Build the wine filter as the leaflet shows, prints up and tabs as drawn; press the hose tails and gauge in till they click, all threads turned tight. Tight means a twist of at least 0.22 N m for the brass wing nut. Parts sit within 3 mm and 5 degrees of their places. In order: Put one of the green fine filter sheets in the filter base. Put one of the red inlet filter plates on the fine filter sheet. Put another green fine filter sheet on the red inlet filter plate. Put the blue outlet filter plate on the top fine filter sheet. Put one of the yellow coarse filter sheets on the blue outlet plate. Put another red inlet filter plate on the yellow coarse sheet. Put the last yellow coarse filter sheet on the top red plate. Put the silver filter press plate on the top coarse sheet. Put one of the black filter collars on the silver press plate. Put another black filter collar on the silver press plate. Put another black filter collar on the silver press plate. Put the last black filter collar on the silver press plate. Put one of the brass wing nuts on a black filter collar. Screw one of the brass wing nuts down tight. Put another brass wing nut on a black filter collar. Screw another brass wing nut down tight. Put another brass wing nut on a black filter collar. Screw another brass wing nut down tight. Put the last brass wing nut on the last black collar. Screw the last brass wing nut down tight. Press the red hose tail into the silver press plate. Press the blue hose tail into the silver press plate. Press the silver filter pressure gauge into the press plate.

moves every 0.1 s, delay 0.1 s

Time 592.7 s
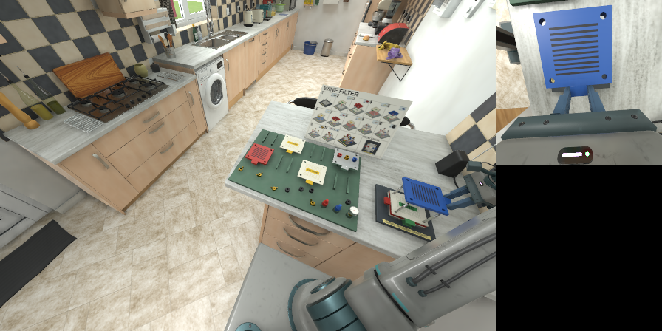C549 R678634323484598508543500590031e613550279

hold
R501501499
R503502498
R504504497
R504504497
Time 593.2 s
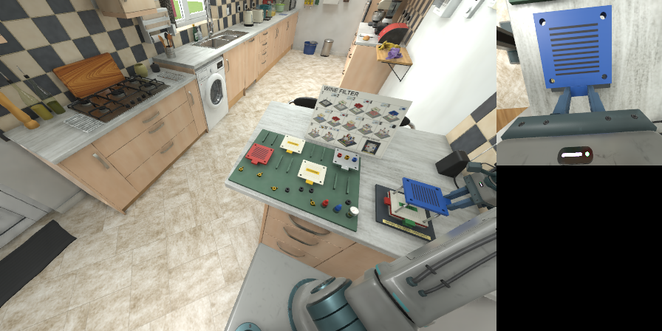C549 R679635323484598508543500590031e614551279

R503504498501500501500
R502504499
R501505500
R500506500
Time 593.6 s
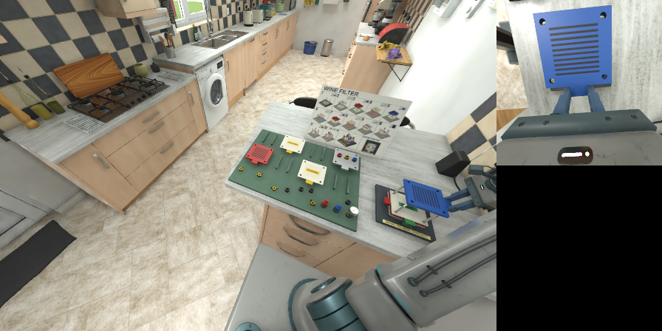C549 R680637322483598509543499590031e615553279

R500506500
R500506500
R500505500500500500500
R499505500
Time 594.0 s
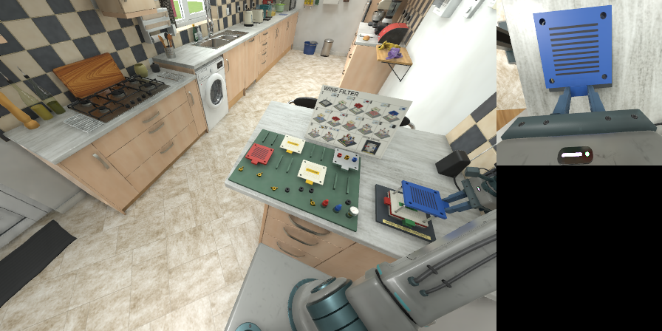C549 R680639322483598509543499590031e616553279

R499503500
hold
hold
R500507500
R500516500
